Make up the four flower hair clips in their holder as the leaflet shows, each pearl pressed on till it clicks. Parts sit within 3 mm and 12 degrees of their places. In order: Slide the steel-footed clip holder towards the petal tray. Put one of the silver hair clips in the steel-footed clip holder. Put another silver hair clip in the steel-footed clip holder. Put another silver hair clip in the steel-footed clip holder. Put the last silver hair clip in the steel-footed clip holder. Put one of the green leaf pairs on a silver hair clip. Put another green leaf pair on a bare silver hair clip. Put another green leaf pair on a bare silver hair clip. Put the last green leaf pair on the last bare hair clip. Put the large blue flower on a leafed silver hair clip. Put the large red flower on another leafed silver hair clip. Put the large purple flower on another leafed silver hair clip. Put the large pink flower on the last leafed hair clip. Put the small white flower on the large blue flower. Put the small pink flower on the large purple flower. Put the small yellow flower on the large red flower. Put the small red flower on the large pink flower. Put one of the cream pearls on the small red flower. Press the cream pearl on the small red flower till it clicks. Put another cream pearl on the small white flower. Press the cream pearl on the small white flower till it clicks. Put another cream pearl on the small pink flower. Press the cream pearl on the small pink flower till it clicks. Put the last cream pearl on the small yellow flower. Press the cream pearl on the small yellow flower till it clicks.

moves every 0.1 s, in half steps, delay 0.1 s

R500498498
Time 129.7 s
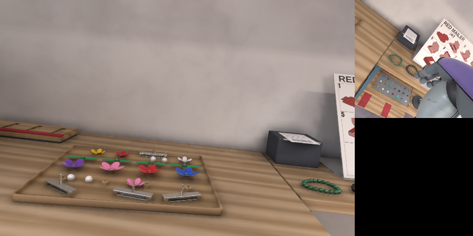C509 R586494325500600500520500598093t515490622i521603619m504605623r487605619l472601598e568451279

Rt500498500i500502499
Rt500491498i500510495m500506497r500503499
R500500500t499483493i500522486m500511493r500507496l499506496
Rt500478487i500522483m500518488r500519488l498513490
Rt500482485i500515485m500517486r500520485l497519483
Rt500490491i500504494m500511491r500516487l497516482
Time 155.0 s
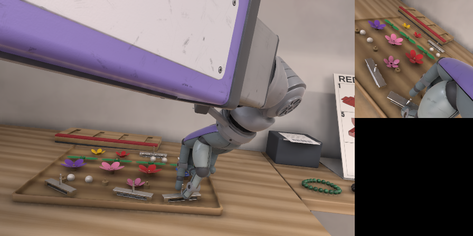C509 R508548366476597490463500593006t515530622i516565623m506536587r491531578l482532570e517497327

R500514498
R500512500
R498512500t499500501i499501500
R498512500502502500500t499502501i500498500
hold
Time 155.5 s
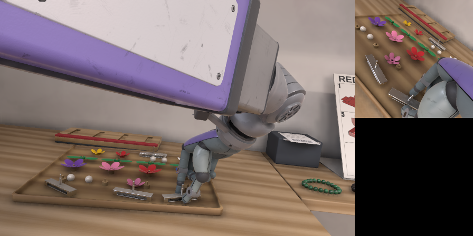C509 R508551365476597490463501593005t516531621i515565623m506536587r491531578l482532570e518499327

Ri500497500
Rt499502501i501496499
Ri501495499
Rt499502501i500497500
Rt499503501i499504501
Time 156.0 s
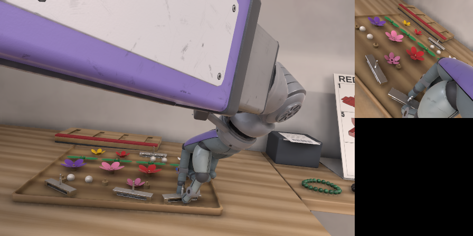C509 R508551365476597491464500593001t516532621i516560622m506536587r491531578l482532570e517498327

Rt499501500i499506501m500500499
Rt499507499i500499500m500499497r500499497l501500498
Rm500498496r500499496l501499497
Rm500498496r500499496l501499497
Ri500498499m500499496r500499496l501500497
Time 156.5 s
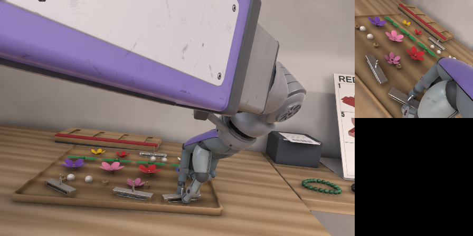C509 R508550365476597490464500593000t516533621i516561622m506535584r491530575l482531567e517498327

Rr500499496
Ri500498500m500500497l501500498
Rr500500497
hold
hold
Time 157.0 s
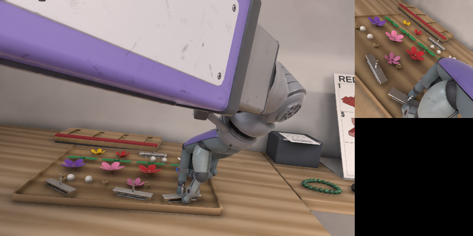C509 R508550365476597490464500593000t516533622i516560622m506534579r492530571l483531564e517498327

Rt499507499
Rm500500499
R498512504
R496508504i500498500
R496504504t499508499
R498498504t500508498
R498488502t501509498
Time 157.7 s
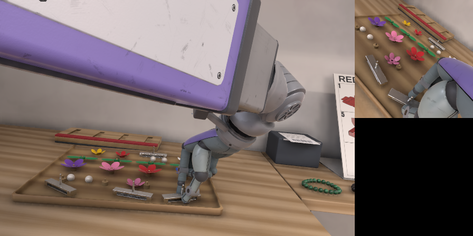C509 R508550365476597490464500593000t515533622i516560622m506534578r492530571l483531564e517498327

R498474502i501496499
R498456502500502500500i501496499
R497442510500506500500
R494442524500516500500
R489452537500528500500
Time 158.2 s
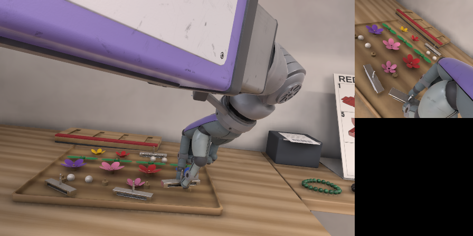C509 R507543366476597491466500594000t515536622i516562622m506534578r492530571l483531564e516492327

R485468549500536500500
R485482553502538500500
R485490555502538500500
R485496555502540500500
R483498557502540500500
